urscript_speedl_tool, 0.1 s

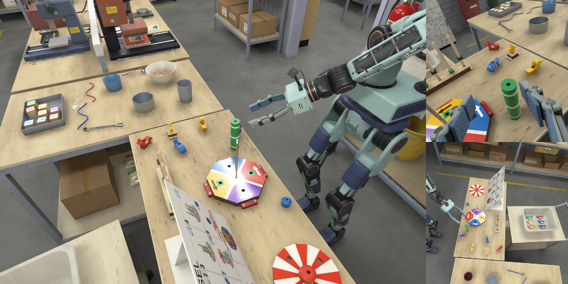R 126 557 728, -85 52 11, 11 -3 99, 74. Base. Camera 743, -2 68 73, 100 3 0

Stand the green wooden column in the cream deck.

speedl(in_tool([-0.098, 0.051, 0.148, 0.24, -0.30, -0.06]), a=5)
rq_move(128)
set_base([0.000, 0.000, 0.00])
